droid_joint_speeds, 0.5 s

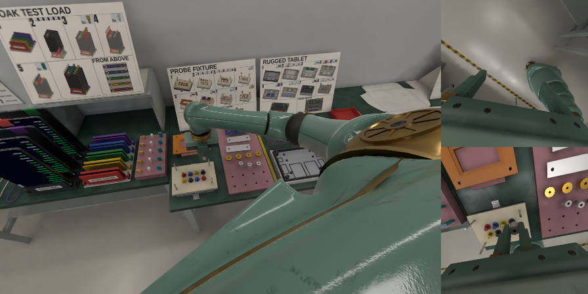R joints 40 37 -53 96 87 -112 109, 435 -229 113, 0 0 -100, -48 -88 0, 16. L joints -1 104 -19 116 113 -74 45, 322 471 254, 0 0 -100, 0 -100 0, 110. Torso joints 426. Base. Head -38 53. Camera 97 -45 679, 47 -37 -80, -62 -79 0

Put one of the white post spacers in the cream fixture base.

[0.29, -0.61, -0.12, -0.68, -0.15, 0.02, -0.04, 1.00, 0.00, 0.00, 0.00, 0.00, 0.00, 0.00, 0.00, 0.00, 0.000, 0.000, 0.000, 0.000, 0.00, 0.00]
